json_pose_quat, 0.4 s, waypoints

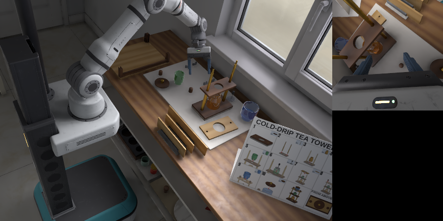R 633 -33 940, -15 -52 -84, -75 61 -25, 81. Base. Camera -242 -906 1884, 44 54 -71, 84 -53 11
{"arm": {"position": [0.633, -0.033, 0.940], "rotation": [0.179, 0.384, -0.879, 0.219], "gripper": 0.081}, "base": [0.000, 0.000, 0.000]}

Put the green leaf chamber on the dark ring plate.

{"arm": {"position": [0.620, 0.024, 0.915], "rotation": [0.217, 0.540, -0.752, 0.309]}}
